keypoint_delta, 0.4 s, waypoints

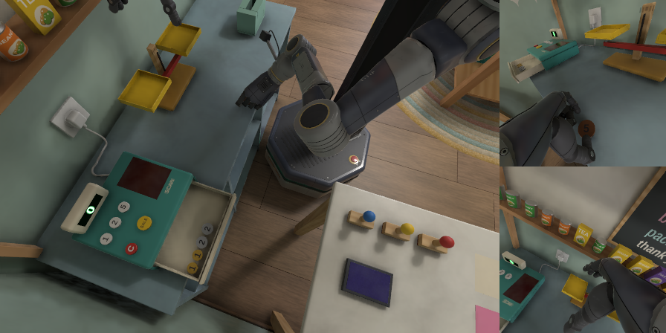R -183 289 413, -7 97 -23, -95 0 30, 96, tips 15 -12 123, 21 106 124, 4 106 125, -13 107 122, -28 104 102. L -3 680 532, -30 91 28, 68 0 73, 28, tips 16 -17 107, 16 -77 107, 6 -43 74, -10 -40 66, -22 -39 59. Camera 696, 1 93 38, 100 -1 0

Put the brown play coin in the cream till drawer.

R500500500500500500500500500 L499522503503501502497501496t500500500i500500500m500500500r500500500l500500500
